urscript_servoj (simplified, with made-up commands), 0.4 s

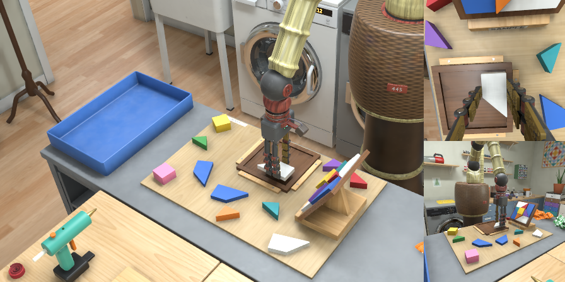R joints 26 39 34 77 0 29 82, 583 -266 64, 0 0 -100, 95 -31 0, 49. Torso joints 415. Camera 1734 113 1194, -68 -35 -64, -37 92 -10
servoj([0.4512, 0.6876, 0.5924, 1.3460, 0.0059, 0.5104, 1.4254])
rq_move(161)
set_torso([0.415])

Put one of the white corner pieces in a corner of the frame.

servoj([0.4502, 0.7190, 0.5960, 1.3256, 0.0047, 0.4958, 1.4270])
rq_move(172)
